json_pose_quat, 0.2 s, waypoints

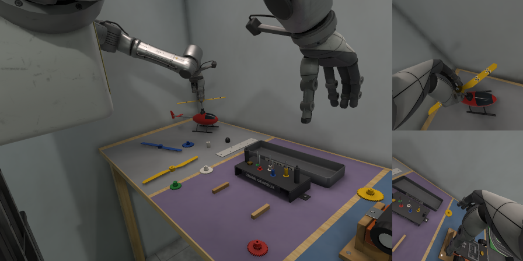R 483 -214 273, 0 0 -100, 100 0 0, 104, tips 9 -10 133, 25 112 135, 7 113 135, -11 113 131. L 679 502 159, 0 0 -100, -55 -84 0, 15, tips 16 -37 134, 25 -68 135, 6 -67 135, -11 -47 60. Base. Camera 37 -474 424, 49 80 -34, 83 -55 -12
{"right": {"position": [0.483, -0.214, 0.273], "rotation": [0.000, -0.707, -0.707, 0.001], "gripper": 0.104, "thumb": [0.009, -0.010, 0.133], "index": [0.025, 0.112, 0.135], "middle": [0.007, 0.113, 0.135], "ring": [-0.011, 0.113, 0.131]}, "left": {"position": [0.679, 0.502, 0.159], "rotation": [0.001, -0.958, 0.286, 0.000], "gripper": 0.015, "thumb": [0.016, -0.037, 0.134], "index": [0.025, -0.068, 0.135], "middle": [0.006, -0.067, 0.135], "ring": [-0.011, -0.047, 0.060]}, "base": [0.000, 0.000, 0.000]}

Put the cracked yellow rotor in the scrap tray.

{"right": {"rotation": [0.001, -0.707, -0.707, 0.001]}, "left": {"position": [0.679, 0.501, 0.189], "rotation": [0.000, -0.958, 0.286, 0.002], "gripper": 0.000, "thumb": [0.016, -0.046, 0.131], "index": [0.025, -0.062, 0.134], "middle": [0.006, -0.064, 0.133], "ring": [-0.011, -0.046, 0.060]}}
